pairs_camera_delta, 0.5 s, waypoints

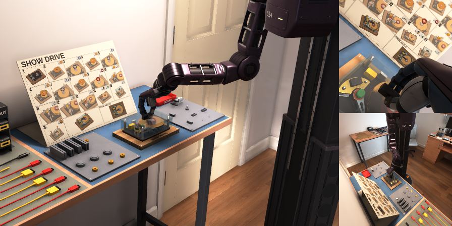R -80 6 1607, -7 91 41, -74 -32 59, 10, tips 13 27 104, 19 50 105, 5 50 105, -9 36 47, -18 35 42. Base. Camera 754, 6 -91 -41

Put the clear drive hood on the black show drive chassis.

position x=+0 y=+5 z=+2 grip=+6 thumb thumb_x=+0 thumb_y=-3 thumb_z=+0 index index_x=+0 index_y=+2 index_z=+0 middle middle_x=+0 middle_y=+2 middle_z=+0 ring ring_x=+0 ring_y=-1 ring_z=+0 little little_x=+0 little_y=+0 little_z=+0 | base forward=+0 left=+0 turn_left=+0.0
